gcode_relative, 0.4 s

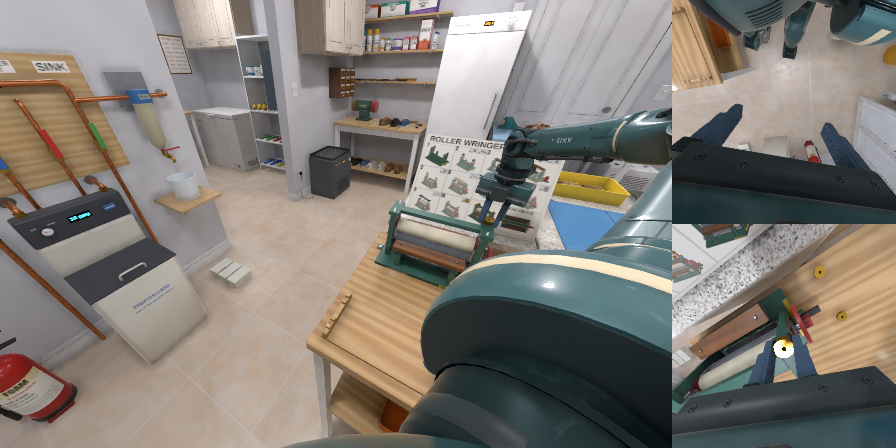R 238 -714 199, 1 0 -100, -100 -8 -1, 24. L 260 124 447, 0 0 -100, 0 100 0, 110. Base. Head -39 34. Camera 98 -55 543, 64 -51 -57, -62 -78 0

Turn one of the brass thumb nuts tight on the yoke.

T1 G91 G1 X-0.3 Y-1.1 Z0.0 A-0.2 B0.3 C-3.3 S15.1
